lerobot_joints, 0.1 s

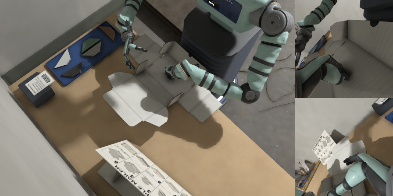R joints 10 43 -16 107 113 -43 57, 450 -153 926, -4 100 0, 92 4 -38, 81, tips 13 -10 104, 18 87 105, 4 89 105. L joints 48 28 -58 104 84 -83 2, 367 -10 812, 1 14 -99, 3 99 14, 0, tips 11 -41 101, 17 -35 103, 4 -40 103. Torso joints 258. Base. Camera 978 390 2194, -30 -27 -92, -69 73 1
{"right_j1.pos": 9.9, "right_j2.pos": 43.2, "right_j3.pos": -15.7, "right_j4.pos": 106.6, "right_j5.pos": 113.5, "right_j6.pos": -42.6, "right_j7.pos": 56.6, "right_grip.pos": 100, "right_thumb_x.pos": 13.0, "right_thumb_y.pos": -9.7, "right_thumb_z.pos": 103.5, "right_index_x.pos": 17.8, "right_index_y.pos": 86.9, "right_index_z.pos": 104.8, "right_middle_x.pos": 3.8, "right_middle_y.pos": 89.1, "right_middle_z.pos": 105.4, "left_j1.pos": 47.7, "left_j2.pos": 28.2, "left_j3.pos": -57.6, "left_j4.pos": 103.6, "left_j5.pos": 84.0, "left_j6.pos": -83.0, "left_j7.pos": 2.3, "left_grip.pos": 0, "left_thumb_x.pos": 11.0, "left_thumb_y.pos": -41.3, "left_thumb_z.pos": 101.0, "left_index_x.pos": 17.1, "left_index_y.pos": -35.1, "left_index_z.pos": 102.7, "left_middle_x.pos": 3.8, "left_middle_y.pos": -39.7, "left_middle_z.pos": 102.9, "t1.pos": 257.5, "forward.pos": 0.0, "left.pos": 0.0, "turn_left.pos": 0.0}

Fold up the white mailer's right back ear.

{"right_j1.pos": 10.9, "right_j2.pos": 40.2, "right_j3.pos": -17.3, "right_j4.pos": 103.7, "right_j5.pos": 112.9, "right_j6.pos": -42.7, "right_j7.pos": 54.1, "right_grip.pos": 94, "right_thumb_x.pos": 13.0, "right_thumb_y.pos": -4.7, "right_thumb_z.pos": 104.5, "right_index_x.pos": 17.9, "right_index_y.pos": 81.8, "right_index_z.pos": 105.3, "right_middle_x.pos": 3.7, "right_middle_y.pos": 84.1, "right_middle_z.pos": 105.4, "left_j1.pos": 46.9, "left_j2.pos": 28.1, "left_j3.pos": -57.8, "left_j4.pos": 102.7, "left_j5.pos": 83.4, "left_j6.pos": -82.4, "left_j7.pos": 1.2, "left_grip.pos": 1, "left_thumb_x.pos": 17.9, "left_thumb_y.pos": -71.1, "left_thumb_z.pos": 80.1, "left_index_x.pos": 14.9, "left_index_y.pos": -16.3, "left_index_z.pos": 89.7, "left_middle_x.pos": 3.9, "left_middle_y.pos": -29.2, "left_middle_z.pos": 97.1, "t1.pos": 256.9, "forward.pos": 0.0, "left.pos": 0.0, "turn_left.pos": 0.0}
